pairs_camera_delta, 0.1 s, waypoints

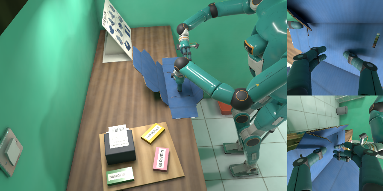R 242 -170 1383, 5 95 -32, -3 -32 -95, 44, tips 0 -31 145, 12 30 146, -12 30 146. L 186 -66 1345, 5 32 95, 7 94 -32, 43, tips 0 30 145, 12 -31 147, -12 -31 147. Base. Camera 907, -6 -73 -68

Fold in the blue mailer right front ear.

R: position x=-1 y=+1 z=+0 rotation rx=+0.1 ry=-0.2 rz=-0.4 grip=+1 thumb thumb_x=+0 thumb_y=+0 thumb_z=+1 index index_x=+0 index_y=+0 index_z=+0 middle middle_x=+0 middle_y=+0 middle_z=+0 | L: position x=+0 y=+10 z=+6 rotation rx=-0.1 ry=+0.1 rz=-0.2 grip=+17 thumb thumb_x=+0 thumb_y=+17 thumb_z=+2 index index_x=+0 index_y=+0 index_z=+0 middle middle_x=+0 middle_y=+0 middle_z=+0 | base forward=+0 left=+0 turn_left=+0.0
